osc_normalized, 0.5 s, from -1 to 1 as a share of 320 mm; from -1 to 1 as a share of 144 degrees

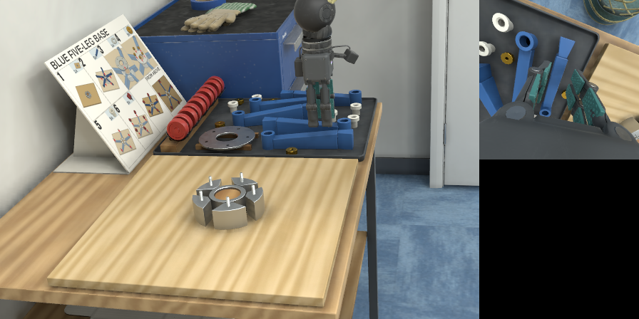R 579 -382 87, -1 1 -100, 8 100 1, 40. Base. Camera 481 1058 657, 18 -89 -42, -98 -15 -10

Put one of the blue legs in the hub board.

[0.003, 0.000, -0.006, 0.000, 0.000, 0.000, 0.29, 0.000, 0.000, 0.000]
